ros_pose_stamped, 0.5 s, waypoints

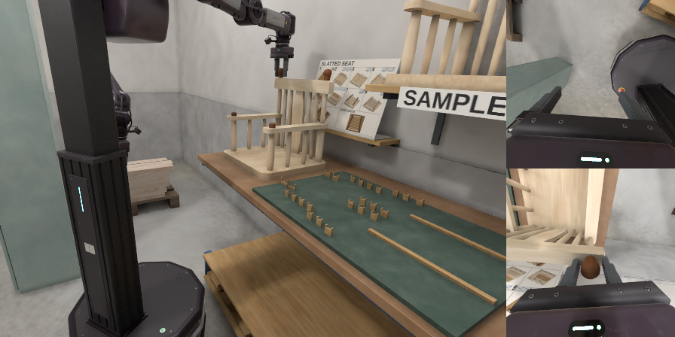R 713 -294 1157, 2 -1 -100, 39 92 0, 42. L 187 269 758, -1 23 -97, -29 -93 -22, 110. Base. Camera -656 -798 1162, 86 40 -32, 43 -90 3
right_pose: {position: {x: 0.7128, y: -0.2944, z: 1.1575}, orientation: {x: 0.200, y: 0.980, z: -0.002, w: 0.009}}
right_gripper: {position: 0.0420}
left_pose: {position: {x: 0.1869, y: 0.2693, z: 0.7580}, orientation: {x: -0.983, y: 0.146, z: 0.021, w: 0.113}}
left_gripper: {position: 0.1100}
base: {forward: 0.0000, left: 0.0000, turn_left: 0.000}

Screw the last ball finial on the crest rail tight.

right_pose: {position: {x: 0.7129, y: -0.2943, z: 1.1575}, orientation: {x: -0.082, y: 0.997, z: -0.002, w: 0.011}}
left_pose: {position: {x: 0.1869, y: 0.2695, z: 0.7580}, orientation: {x: -0.983, y: 0.146, z: 0.020, w: 0.113}}
base: {forward: -0.0001, left: -0.0002, turn_left: 0.000}
